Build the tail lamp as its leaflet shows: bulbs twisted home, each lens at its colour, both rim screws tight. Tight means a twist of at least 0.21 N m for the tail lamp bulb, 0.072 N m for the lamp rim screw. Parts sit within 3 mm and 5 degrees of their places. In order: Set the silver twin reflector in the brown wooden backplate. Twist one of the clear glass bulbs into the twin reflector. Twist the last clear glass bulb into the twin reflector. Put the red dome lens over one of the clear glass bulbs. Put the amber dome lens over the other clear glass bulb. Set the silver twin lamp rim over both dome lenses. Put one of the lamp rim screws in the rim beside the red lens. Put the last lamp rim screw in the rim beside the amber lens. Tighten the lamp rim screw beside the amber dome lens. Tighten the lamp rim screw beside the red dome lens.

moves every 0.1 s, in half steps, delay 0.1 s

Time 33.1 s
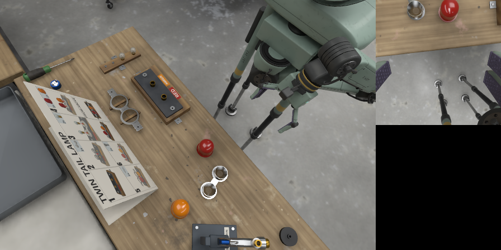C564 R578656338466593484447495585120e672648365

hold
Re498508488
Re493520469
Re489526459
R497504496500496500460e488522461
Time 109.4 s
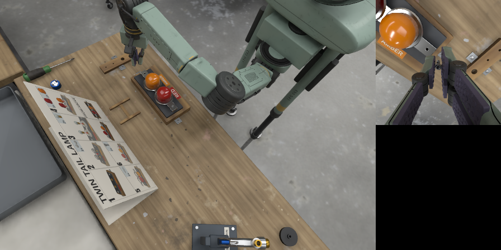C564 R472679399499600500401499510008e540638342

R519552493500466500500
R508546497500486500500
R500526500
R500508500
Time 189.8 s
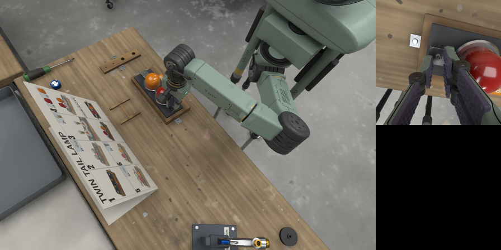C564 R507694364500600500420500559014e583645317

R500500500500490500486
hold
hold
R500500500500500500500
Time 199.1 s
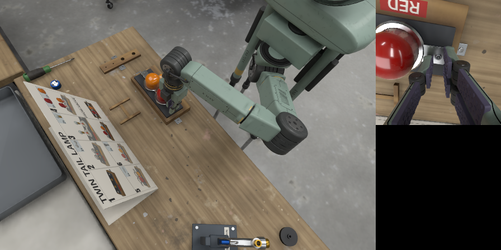C564 R505694362500600500586500449014e583644318

R506502497500388500500e508502499
R506500499500386500500e504506497
R506500501500388500500e506500499
R506500501500388500500e506498499
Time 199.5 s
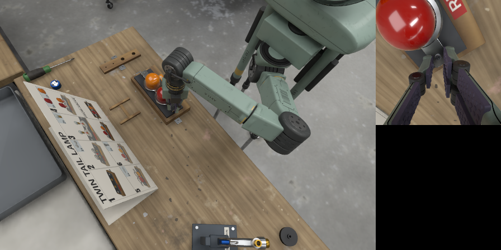C564 R506694362500600500598500518014e584644317

R505500503500388500500e505492503
R503500504500396500500e500506498
R503500504500422500500e497510496
R502502502500458500500
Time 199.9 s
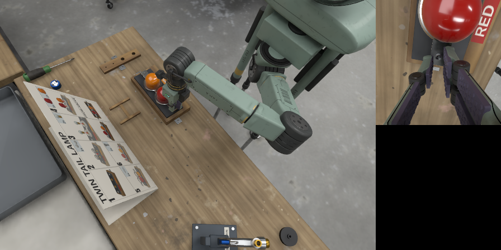C564 R507695362500600500554500584014e585645317

R502500500500482500500
R500500500500490500500
hold
hold
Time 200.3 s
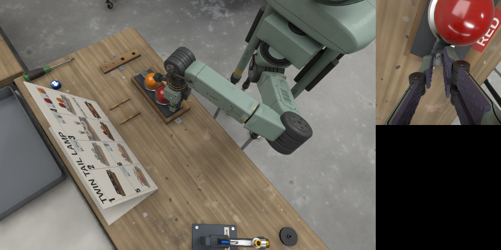C564 R508695362500600500546500589014e585644317

hold
hold
R500502500
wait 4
R500500500500500500486
hold
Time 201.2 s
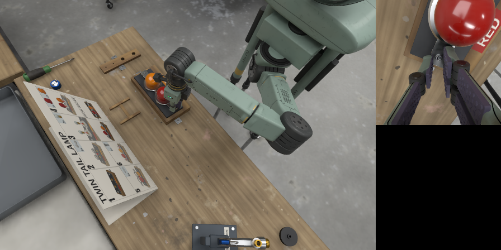C564 R507695362500600500546500589014e585644317

hold
hold
hold
hold
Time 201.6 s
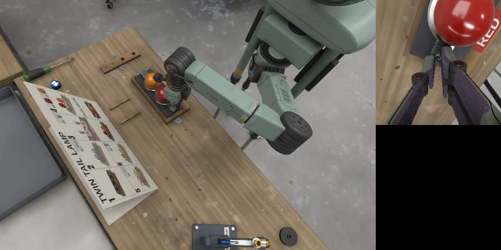C564 R508695362500600500546500589008e585644317

hold
hold
R498500498500542500500
R497500496500582500500
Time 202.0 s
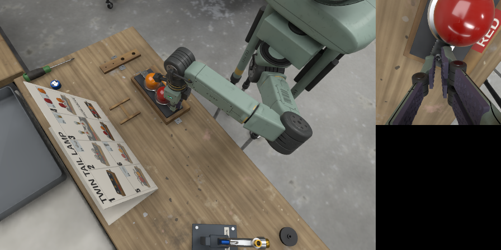C564 R507695362500600500555500584008e585645317

R495500497500602500500
R495500497500602500500
R495500497500602500500e491518495
R494500499500602500500e494506499
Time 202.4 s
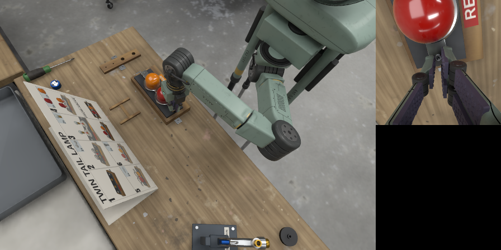C564 R507695361500600500595500533008e582653315

R494500501500600500500e500492502
R494500501500602500500e496500501
R494500501500600502500e496500501
R496500503500600500500e494500501
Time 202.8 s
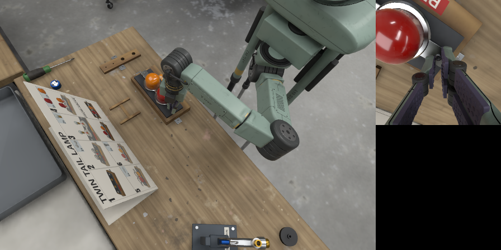C564 R505695362500600500592500461008e580653315

R497500505500602500500e498494502
R497500505500594500500e498494502
R498500502500562500500
R500500500500526500500
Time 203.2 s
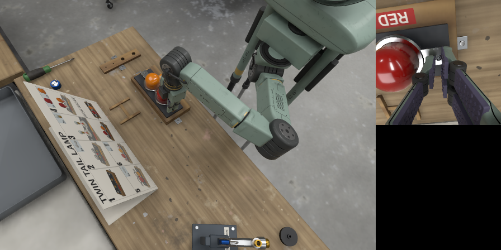C564 R505695362500600500546500411008e580652315

R500500500
hold
R500500500500500500510
R500500500500500500506
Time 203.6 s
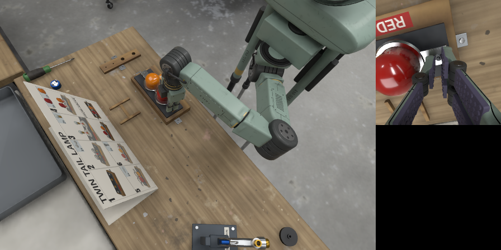C564 R505695362500600500541500409008e579653315

hold
R500500500
R500500500500492500500
R502498498500452500500
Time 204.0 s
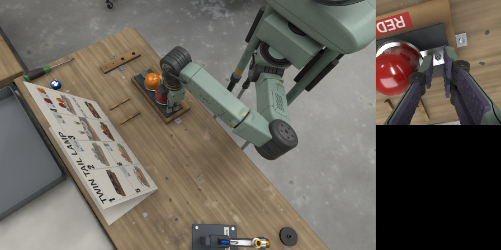C564 R505695362500600500542500409014e579653315

R503498495500408500500
R505498495500386500500
R506500497500386500500e520468509
R506500499500384500500e515478506
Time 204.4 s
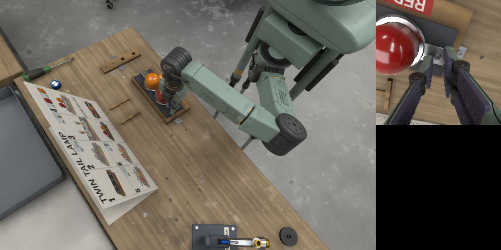C564 R505695362500600500593500462014e583645317

R506500499500382500500e508498499
R506500499500380500500e506506497
R506500501500386500500e506502499
R507500503500384500500e504504497
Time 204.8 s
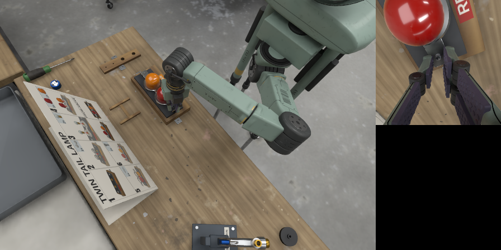C564 R507695361500600500589500545014e585644317

R505500505500390500500e504498499
R503502504500420500500
R500502502500458500500
R500500502500480500500e500502500
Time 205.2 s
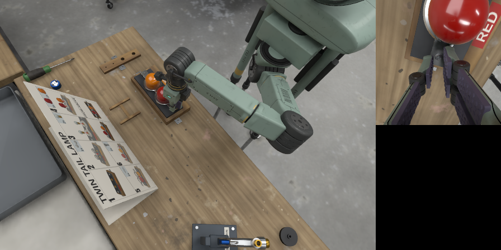C564 R507695362500600500552500586014e585643318

R500500500500490500486e495514495
Re497514494
R500500500
hold
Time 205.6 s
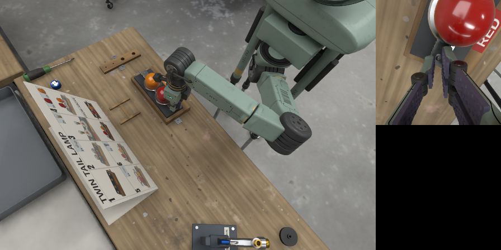C564 R508695362500600500546500589008e585644317

hold
hold
hold
hold
R500500498500542500500
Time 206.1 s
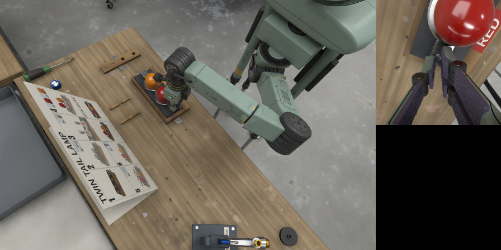C564 R508695362500600500546500589008e585645317

R497500496500582500500
R495500497500600500500
R500500500500484500500
hold
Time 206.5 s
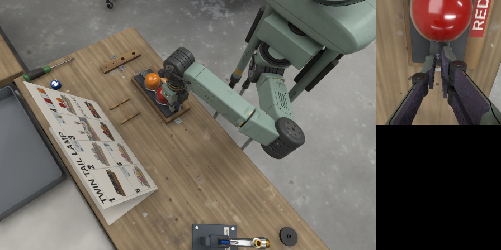C564 R507695362500600500581500559008e583651315

hold
R500500500
hold
R500500500500506500500
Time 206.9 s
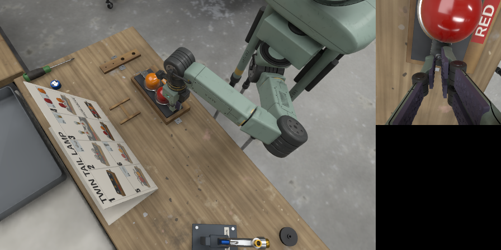C564 R507695362500600500564500577008e584648316

R500500498500542500500
R497500496500576500500
R496500499500578500500
R498500498500558500510
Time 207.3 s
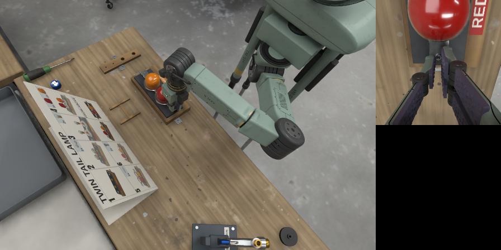C564 R507695362500600500583500556008e583651315

R498500500500530500506
hold
hold
R500500502500502500500
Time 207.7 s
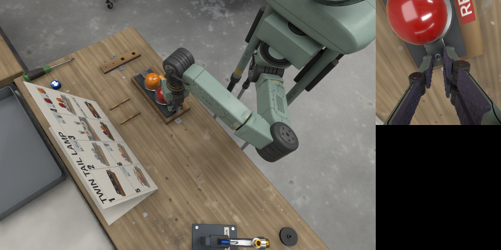C564 R507695361500600500595500531014e581655314

R497500507500512500500e501484504
R496500513500522500500e499474508
R498502511500516500500e501476508
R499502504500506500486e500494502
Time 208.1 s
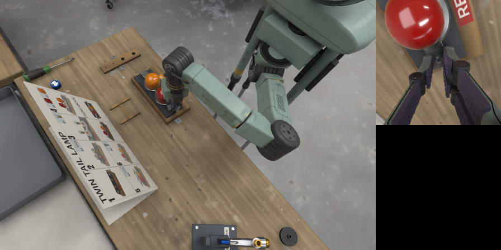C564 R506695363500600500597500523014e581652315

hold
hold
hold
hold
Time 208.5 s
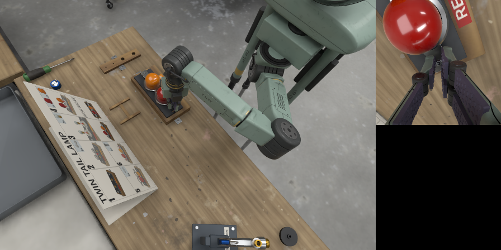C564 R506695363500600500598500521007e581651315

hold
hold
hold
R503500504500550500500
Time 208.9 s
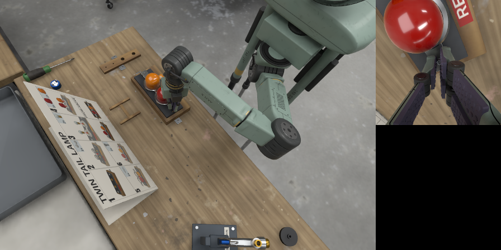C564 R506695363500600500598500521004e581651315

R505500503500598500500e495514497
R505500503502620498500e500506498
R507500503500624498500e502500500
R506500501500624498500e502500500
